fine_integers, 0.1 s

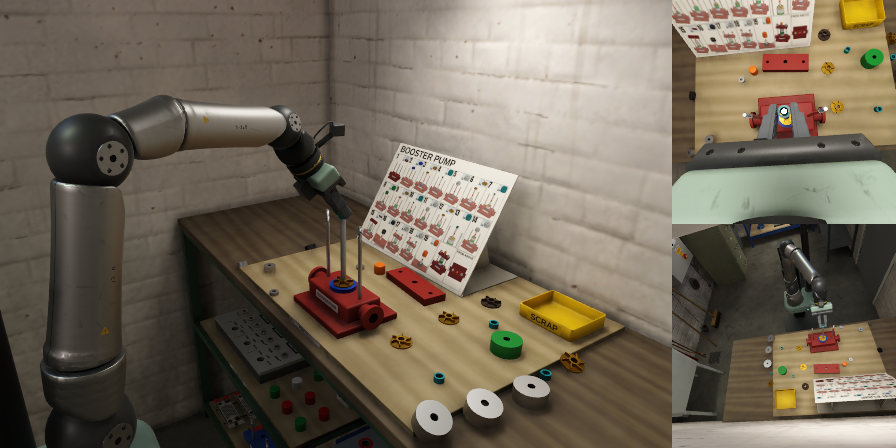R 562 177 244, 58 0 -82, 1 -100 0, 18. Base. Camera 27 -688 597, 48 80 -35, 85 -52 -1
56242,17689,24354,-29919,-142,-9515,1784,0,0,0

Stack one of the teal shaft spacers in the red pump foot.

56251,17700,22223,-29948,-169,-9446,1410,1,-1,1
